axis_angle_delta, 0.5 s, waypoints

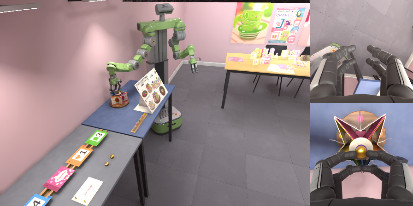R 345 -720 125, 0 0 -100, 63 -78 0, 18, tips 18 -17 131, 18 17 131, -18 6 130, -18 -6 130. L 407 186 138, 33 2 -94, 84 -46 28, 24, tips 19 20 147, 18 -20 146, -18 -20 146, -18 20 146. Base. Camera 1916 -1113 952, -76 39 -53, 48 88 -4

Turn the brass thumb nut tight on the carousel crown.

right position: -0.2 0.5 -0.1; rotation: 0.01 0.00 -1.00 16.6; gripper: 0.4; thumb: 0.0 1.2 -0.7; index: 0.0 -1.8 -1.0; middle: 0.0 -1.5 -1.0; ring: 0.0 1.5 -1.0
left position: 0.0 0.0 0.0; gripper: 2.4; thumb: 0.0 0.1 -0.1; index: 0.0 0.0 0.0; middle: 0.0 0.0 0.0; ring: 0.0 0.0 -0.1
base: 0.0 0.1 0.0
